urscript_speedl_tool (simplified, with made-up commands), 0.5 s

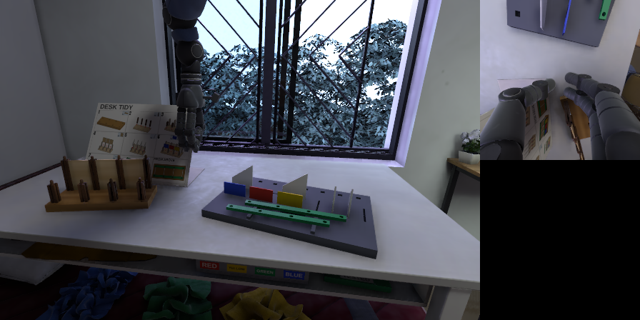R -142 197 756, -1 100 -4, -25 -4 -97, 15, tips 0 -20 176, 15 18 178, -15 18 178. Base. Camera 367, 0 31 95, 100 -1 0

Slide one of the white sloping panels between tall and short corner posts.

speedl(in_tool([0.217, -0.070, 0.040, 0.01, -0.02, 0.21]), a=5)
rq_move(228)
set_thumb([0.000, 0.000, 0.000])
set_index([0.000, 0.000, 0.000])
set_middle([0.000, 0.000, 0.000])
set_base([0.000, 0.000, 0.000])
